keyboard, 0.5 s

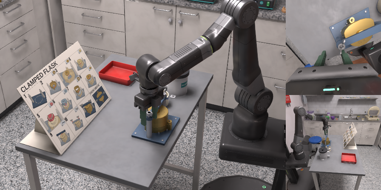R 17 935 1257, 0 100 1, 68 0 73, 49. Camera 1063, 0 55 83, 100 1 0

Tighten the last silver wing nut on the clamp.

> a34 w11 q13 x1
